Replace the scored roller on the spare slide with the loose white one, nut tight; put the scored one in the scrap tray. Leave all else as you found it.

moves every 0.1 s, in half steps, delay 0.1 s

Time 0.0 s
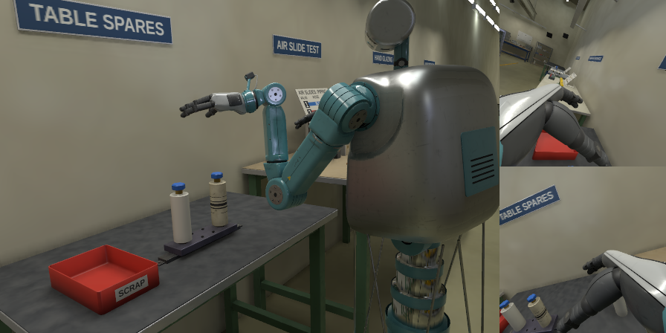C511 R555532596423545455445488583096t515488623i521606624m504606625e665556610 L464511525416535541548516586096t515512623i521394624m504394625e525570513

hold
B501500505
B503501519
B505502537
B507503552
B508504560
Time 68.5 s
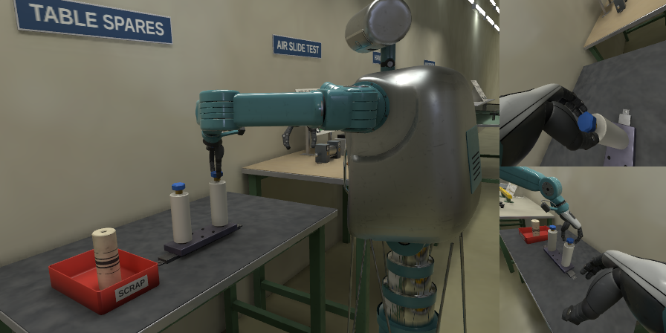C511 R545545578490591459403501525072t515503624i521590626m504590625e631511637 L473563560500600499534500406045t516483624i521423625m504423625e485507465

L498500501500402500500
L497500502500390500500
L497500502500384500500
L498500501500384500500
L498500501498384501500e526504604
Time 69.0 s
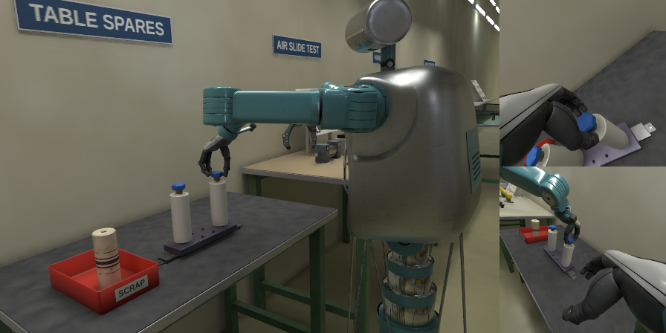C511 R545545578490591459403501525072t515503624i521590626m504590625e631511637 L472563560501600501596500472045t516483624i521423625m504423625e486507483

L500500500498384501500t500496500i500502500m500502500e534502604
L502502499497384500500t500494500i500505500m500504500e544484603
L502504499499392498500e548474592
L500496500500430500500t499496500i500504500m500504500e534478559
Lt499496500i500504500m500504500
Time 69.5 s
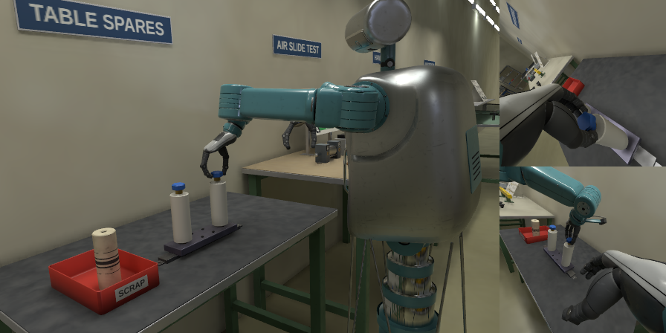C511 R545545578490591459403501525072t515503624i521590626m504590625e631511637 L472563560500600501576500565036t516478624i521428625m504427625e496504505

L502500499i500504500m500504500
Lt501493499i499504499m500501500
Lt502476493i499514496m500506498
Lt504463485i499523492m500511496
L500500500500508500500t503468488i499521493m500510496
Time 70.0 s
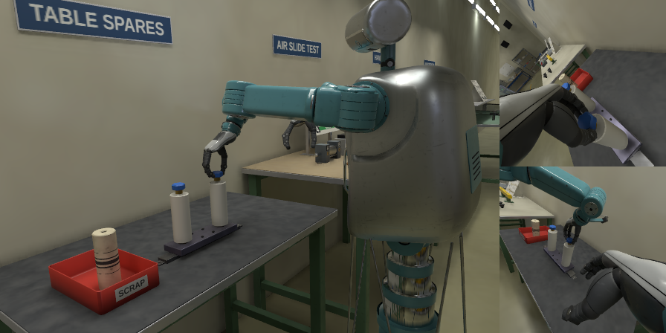C511 R545545578490591459403501525072t515503624i521590626m504590625e631511637 L472563560500600501573500568031t515475624i521430625m504429625e496504506

L500500500500546500500t503470489i499521494m500510497
L500500500500588500500t502473490i499520494e468474434
L499500498500610500500t502476492i499517495m501508498
L500500500500614500500t501479494i499515496m501507498
L500500500500616500500t501481495i500513497m500506499e470492401
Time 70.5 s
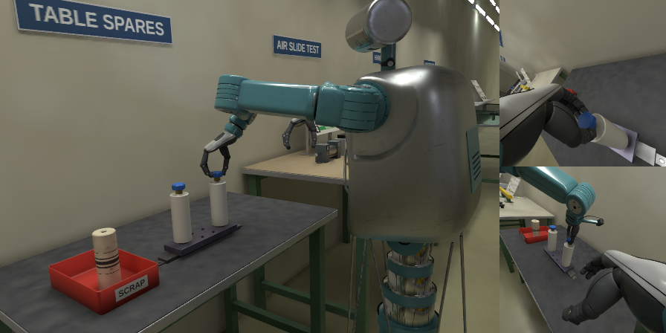C511 R545545578490591459403501525072t515503624i521590626m504590625e631511637 L472563560500600500599500512030t516475624i521430625m504430625e489500489

L500500500500616500500t500483496i500512498m500505499
L500502500500616500500t501483496e484500406
L500502500502612499500t500484496i499510497
L502502499502600499500t501486497i499509498m501504499e496498444
L500502500502586499500
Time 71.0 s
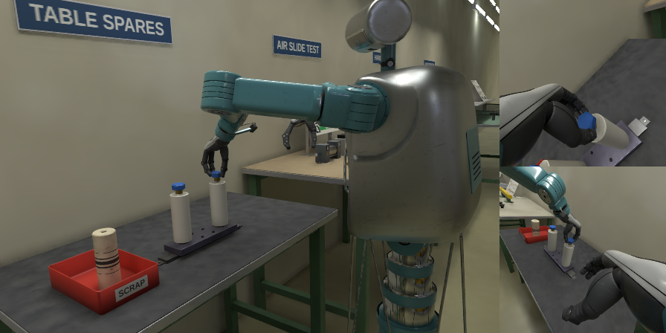C511 R545545578490591459403501525072t515503624i521590626m504590625e631511637 L473563560500600500562500421031t515476624i521430625m504430625e485499468

L500500500500578500500i500510498
L500502500500576500500t501484496
L498502501500576500500
L498500501500580500500e496564518
L498500501500590500500e500576541
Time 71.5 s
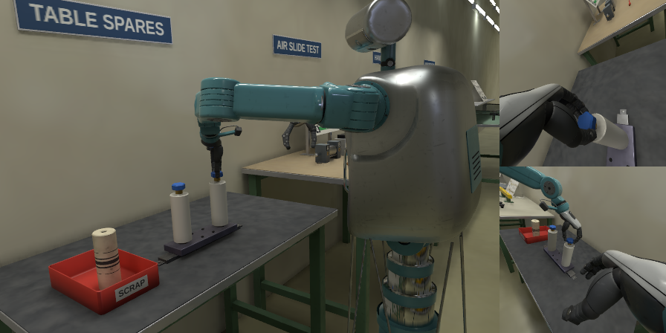C511 R545545578490591459403501525072t515503624i521590626m504590625e631511637 L473563560499600499495499400031t515476624i521430625m505430625e485508468

L500502500500598500500
L500502500500604500500t500485497
L498502501500606500500t500486497i499509498
L501502502499580498500t500493498i500504499m500502499
Lt499500500i500499500m500499500
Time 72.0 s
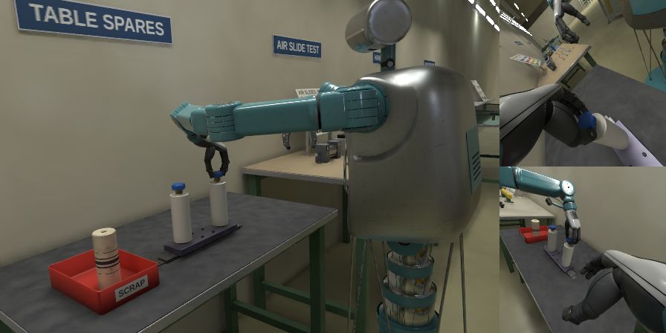C511 R545545578490591459403501525072t515503624i521590626m504590625e631511637 L472563560500600501420501441031t516476624i521430625m505430625e489516490

L501500502498484501500t500501500
L500500500498434501500t500501500i500498500m500497500e476496415
L500500500498406501500t500501500i500497500m500497500
L502500499500400500500t500502500i500496500m500496500
L503500500502404499500t500505500i500494500m500495500
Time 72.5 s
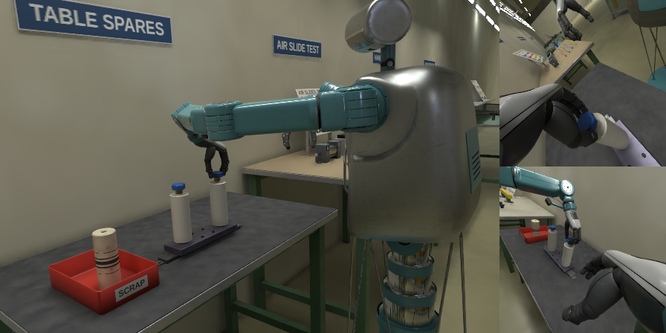C511 R545545578490591459403501525072t515503624i521590626m504590625e631511637 L472563560499600499449499414037t516479624i522427625m505427625e485514473

L501500502502410499500i500496500e497468441
L500498500502414499500
L500498500502416499500
L501500502502416499500
L500500503500412500500
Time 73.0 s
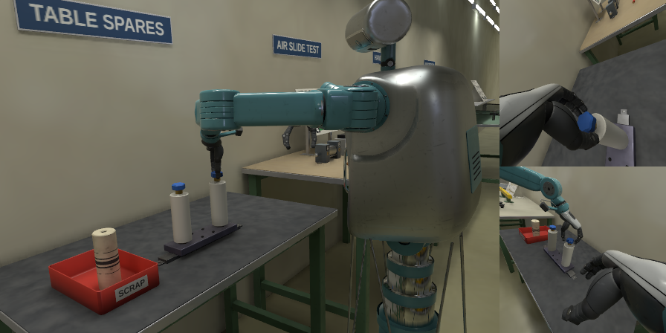C511 R545545578490591459403501525072t515503624i521590626m504590625e631511637 L473563560500600500527500404046t515484624i522423625m505423625e485507465

L500500503500404500500
L497500502500394500500
L497500502501386502500
L497500502501384502500
L498498501500384500500e522504602
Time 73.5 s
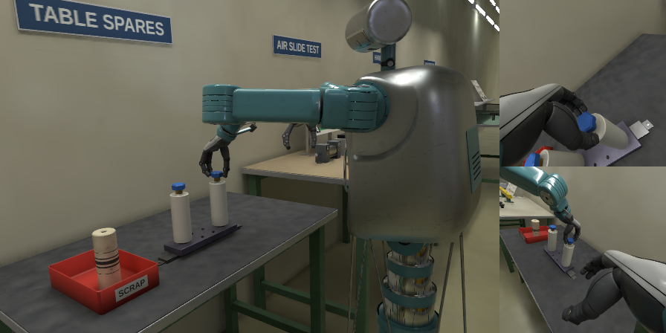C511 R545545578490591459403501525072t515503624i521590626m504590625e631511637 L472563560500600501593500464046t515484624i522423625m505423625e486506481

L500500500499384498500t500498500i499501500
L502502499497384500500t500494500i499505500m500505500e539502604
L502502499497384500500i500505500e548486602
L502498499497412500500t500495500i500505500
L502498499499458498500t500496500i500505500m500505500e520494535
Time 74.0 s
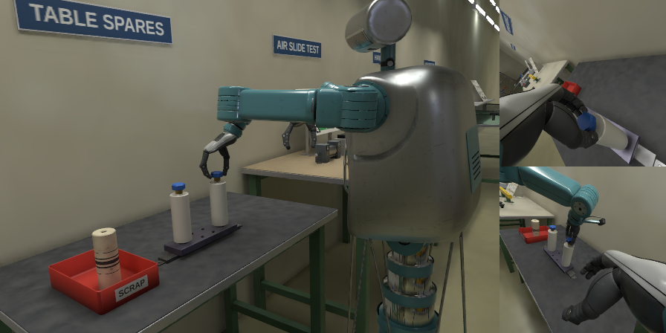C511 R545545578490591459403501525072t515503624i521590626m504590625e631511637 L472563560500600501579500561037t516479624i521427625m505427625e495505505

Lt499500500i500501500m499500500
L500500500500500500500t501483496i500511498m500505499
Lt503469489i499519494m500508497
L501500502500512500500t503467487i499521493m500510496
L500500500500552500500t503469489i499521493m500511496e484466467
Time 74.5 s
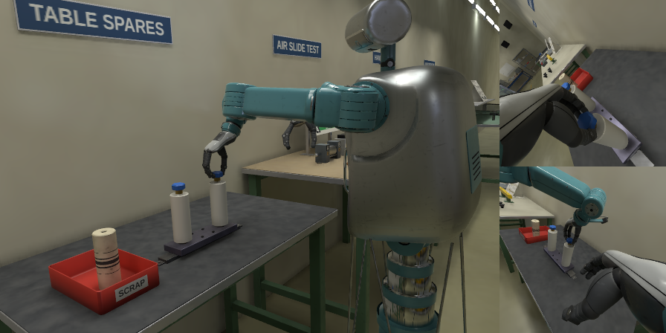C511 R545545578490591459403501525072t515503624i521590626m504590625e631511637 L472563561500600500573500568030t516475624i521430625m504429625e496505506

L499500498500592500500t502472491i499521494m501511497
L500500497500610500500i499520494
L500500500500614500500t502475492i499517495m501508498
L500500500500616500500t501479494i499514496m500507498
L500500500500616500500t501483496i499511498m500505499
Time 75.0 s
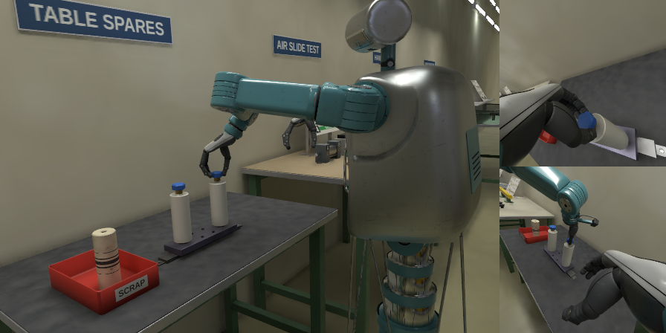C511 R545545578490591459403501525072t515503624i521590626m504590625e631511637 L472563560500600500599500489030t516475624i521430625m504430625e487499484

L502500499502616499500t501485497i500510498e484504406
L502500499502614499500t501486497i500509498m501504499
L502500499502602499500t501488497i500508498
L500502500502588499500t500489497
L500500500500580500500m500504499
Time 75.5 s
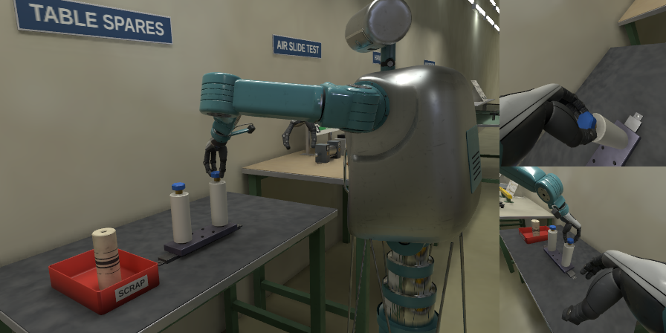C511 R545545578490591459403501525072t515503624i521590626m504590625e631511637 L473563560500600499546499411031t515476624i521430625m504429625e485502466

L500500500501578502500t501486497i499509498m500505499
L500500500501576502500t502481495i499512497m500506498
L498500501500580500500t502479495i499513497e499560524
L498500501500592500500e503568549
L499500498502602499500i500512497
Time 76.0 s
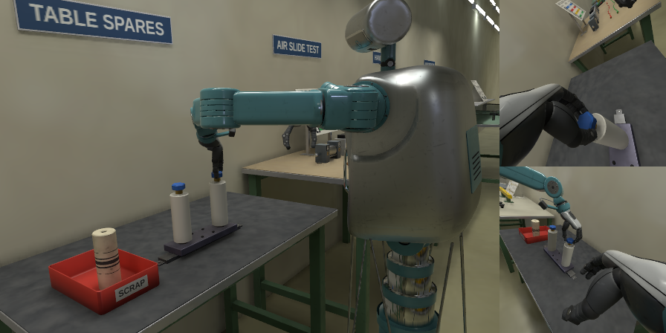C511 R545545578490591459403501525072t515503624i521590626m504590625e631511637 L473563560500600499477499403031t516476624i521431625m504431625e485514471

L500500500500604500500t500481495
L500502500498602501500t499485497i500510498m501504499
L501500502500572500500t500494499i499504499m500502500
L501500502500528500500t500501500i499500500m499500500
L501500502498472501500i499498500m500499500
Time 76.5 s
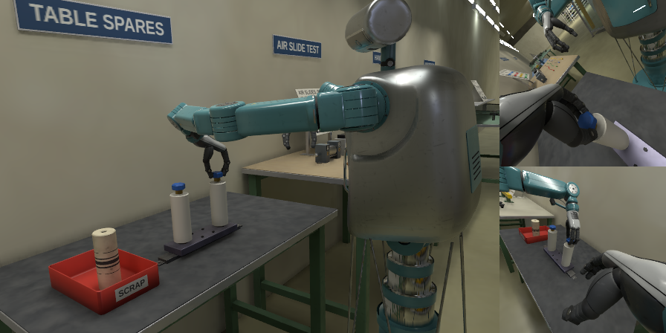C511 R545545578490591459403501525072t515503624i521590626m504590625e631511637 L472563560501600501415501447032t517477625i521430625m504430625e489516492

L501500502497426502500t500501500i500498500m500498500e474498406
L502502499498404501500t500501500i500497500m500497500
L502500499500400500500t500504500i500495500m500495500
L500498500502402499500t499505500i500495500m500495500e492474422
L500498500502408499500m500496500
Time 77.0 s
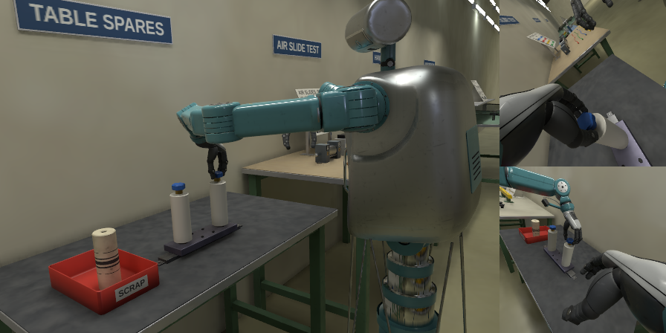C511 R545545578490591459403501525072t515503624i521590626m504590625e631511637 L473564560499600499469499405040t516481625i521425626m504426625e485513469

L502500499502414499500t499502500
L501500502502418499500
L501500502500416500500
L500500503500414500500
L498500501501404502500m501499500
